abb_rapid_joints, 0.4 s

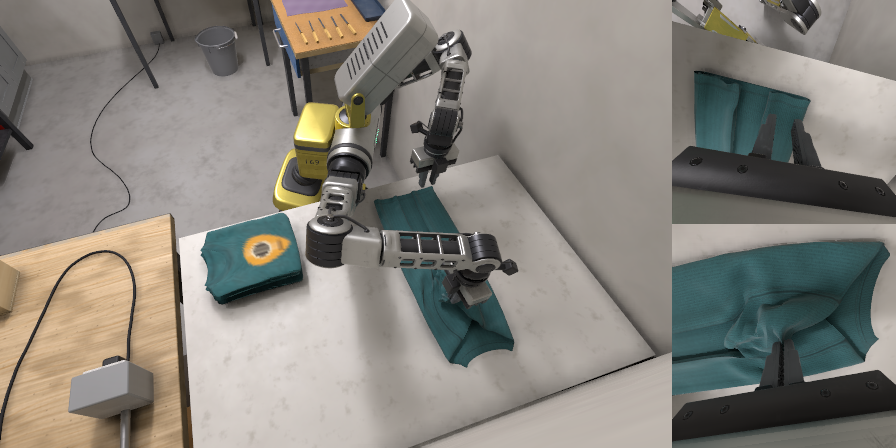R joints 0 122 0 102 -59 84 -20, 355 -441 48, 0 0 -100, 50 -87 0, 3. L joints 126 -6 -90 92 126 -86 34, 272 -117 77, 0 0 -100, 88 47 -1, 22. Torso joints 147. Base. Camera 165 -817 856, -13 55 -83, 98 18 -3
T_ROB_R: MoveAbsJ [0.1,121.7,0.0,101.9,-58.7,84.0,-19.6], vmax, fine, tool0;
T_ROB_R: g_MoveTo 3.4;
T_ROB_L: MoveAbsJ [126.0,-5.8,-89.6,91.5,126.0,-85.7,34.2], vmax, fine, tool0;
T_ROB_L: g_MoveTo 22.0;
Set_torso [147.3];
Set_base [0.0,0.0,0.0];

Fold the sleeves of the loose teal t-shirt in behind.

T_ROB_R: MoveAbsJ [-1.5,123.4,2.6,99.4,-56.8,85.7,-20.4], vmax, fine, tool0;
T_ROB_R: g_MoveTo 3.6;
